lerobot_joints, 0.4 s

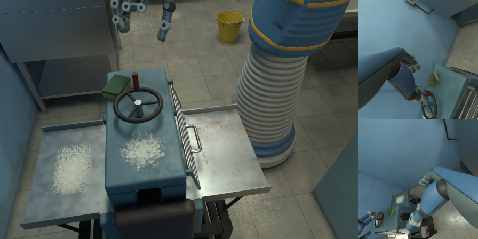R joints 142 10 11 85 50 -31 3, 831 -65 1386, -3 88 -47, 90 -17 -39, 154, tips 26 -17 196, 37 167 199, 7 168 200, -22 168 194. L joints 153 -2 -18 108 -67 14 26, 768 451 1300, 30 45 -84, -89 45 -7, 100, tips 26 -11 198, 42 -137 200, 11 -137 200, -19 -65 106. Torso joints 418. Camera 777 1251 1753, -10 -66 -74, -99 16 -1
{"right_j1.pos": 141.8, "right_j2.pos": 10.2, "right_j3.pos": 11.2, "right_j4.pos": 84.7, "right_j5.pos": 50.1, "right_j6.pos": -31.5, "right_j7.pos": 3.0, "right_grip.pos": 100, "right_thumb_x.pos": 26.3, "right_thumb_y.pos": -17.3, "right_thumb_z.pos": 196.4, "right_index_x.pos": 37.1, "right_index_y.pos": 167.0, "right_index_z.pos": 198.5, "right_middle_x.pos": 7.0, "right_middle_y.pos": 167.8, "right_middle_z.pos": 199.6, "right_ring_x.pos": -22.1, "right_ring_y.pos": 168.4, "right_ring_z.pos": 193.7, "left_j1.pos": 153.1, "left_j2.pos": -2.2, "left_j3.pos": -17.8, "left_j4.pos": 107.6, "left_j5.pos": -67.4, "left_j6.pos": 13.8, "left_j7.pos": 25.7, "left_grip.pos": 65, "left_thumb_x.pos": 25.9, "left_thumb_y.pos": -11.5, "left_thumb_z.pos": 198.5, "left_index_x.pos": 41.9, "left_index_y.pos": -137.4, "left_index_z.pos": 200.2, "left_middle_x.pos": 11.0, "left_middle_y.pos": -137.2, "left_middle_z.pos": 199.6, "left_ring_x.pos": -18.6, "left_ring_y.pos": -64.7, "left_ring_z.pos": 106.4, "t1.pos": 417.7}

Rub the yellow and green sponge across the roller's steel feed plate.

{"done": true}
